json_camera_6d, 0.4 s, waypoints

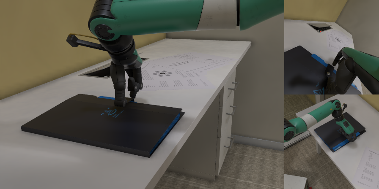R -37 16 788, 4 93 36, 33 -35 87, 31, tips 23 24 135, 23 95 143, 8 54 86. Camera 1042, -3 -95 -32
{"arm": {"position": [-0.037, 0.016, 0.788], "rotation": [-0.942, -0.083, 0.324, 0.332, -0.353, 0.875], "gripper": 0.031, "thumb": [0.023, 0.024, 0.135], "index": [0.023, 0.095, 0.143], "middle": [0.008, 0.054, 0.086]}}

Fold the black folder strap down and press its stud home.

{"arm": {"position": [-0.039, -0.029, 0.772], "rotation": [-0.943, -0.084, 0.323, 0.331, -0.354, 0.875], "gripper": 0.047, "thumb": [0.022, 0.010, 0.153], "index": [0.022, 0.104, 0.155], "middle": [0.008, 0.054, 0.091]}}
